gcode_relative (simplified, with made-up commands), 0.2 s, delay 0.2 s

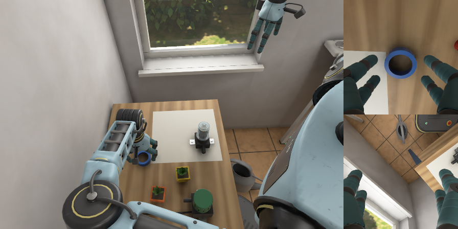R 349 -398 1115, 0 0 -100, 0 100 0, 112, tips 19 -66 131, 19 66 131, -19 66 131, -19 -66 131. L 505 122 842, 0 0 -100, 74 67 0, 68, tips 19 42 131, 19 -42 131, -19 -42 131, -19 42 131. Base. Camera 164 316 1555, 41 -45 -79, -78 -63 -4

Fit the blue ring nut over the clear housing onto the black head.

T2 G91 G1 X0.0 Y0.5 Z-3.1 A0.0 B0.0 C0.0 S67.9
